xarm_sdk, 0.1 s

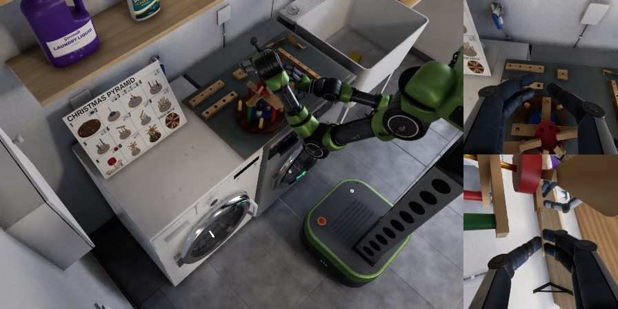R 615 125 1056, 66 54 52, -55 -11 83, 0, tips 0 -5 145, 12 9 146, -12 9 146. L 676 253 1143, 71 0 -70, 0 -100 0, 17, tips 0 18 145, 12 -17 147, -12 -16 147. Base. Camera -33 1015 2198, 37 -36 -86, -68 -73 1
right.set_servo_cartesian([614.5, 124.5, 1056.4, 58.0, 13.1, 121.4])
right.set_gripper_position(0)
right.move_thumb(0.0, -5.1, 145.0)
right.move_index(11.5, 9.2, 145.7)
right.move_middle(-11.5, 8.6, 146.1)
left.set_servo_cartesian([676.5, 252.8, 1143.1, -179.8, -45.2, -0.1])
left.set_gripper_position(116)
left.move_thumb(0.0, 17.6, 145.2)
left.move_index(11.5, -16.9, 147.1)
left.move_middle(-11.5, -16.3, 147.0)
base.move(0.0, 0.0, 0.0)

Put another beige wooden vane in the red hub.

right.set_servo_cartesian([605.6, 124.2, 1056.6, 57.8, 13.1, 116.3])
right.move_thumb(0.0, 9.0, 138.0)
right.move_index(11.5, -2.9, 140.5)
right.move_middle(-11.5, -4.7, 140.3)
left.set_servo_cartesian([676.5, 252.9, 1142.9, -179.8, -45.2, -0.1])
left.set_gripper_position(117)
left.move_thumb(0.0, 17.7, 145.2)
left.move_index(11.5, -17.0, 147.1)
left.move_middle(-11.5, -16.4, 146.9)
base.move(-0.1, 0.0, 0.0)
